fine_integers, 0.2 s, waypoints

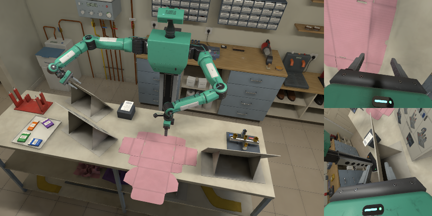R 420 -662 252, -3 75 -66, 77 -40 -50, 40. L 607 75 94, 6 0 -100, -100 3 -6, 80. Base. Camera 1627 155 1308, -71 -9 -70, -16 99 4
41995,-66192,25232,-20934,-10056,-4153,3971,60726,7514,9447,-21624,22177,-747,8000,0,0,0

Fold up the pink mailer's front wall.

41972,-66503,25509,-20955,-10082,-4173,3971,60723,7521,9452,-21630,22184,-770,8000,-1,-6,-2
